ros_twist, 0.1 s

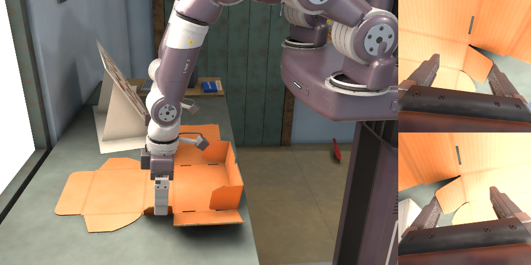R 492 -16 53, 7 4 -100, -1 100 3, 94. L 489 209 54, 7 -4 -100, -1 100 -4, 94. Base. Camera 448 990 574, -6 -90 -42, -100 6 -1

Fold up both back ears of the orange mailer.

right_twist: {linear: {x: -0.003, y: 0.078, z: 0.060}, angular: {x: 0.05, y: -0.12, z: -0.01}}
right_gripper: {position: 0.089}
left_twist: {linear: {x: -0.001, y: -0.075, z: 0.061}, angular: {x: -0.09, y: -0.09, z: 0.00}}
left_gripper: {position: 0.086}
cmd_vel: {linear: {x: 0.000, y: 0.000}, angular: {z: 0.00}}
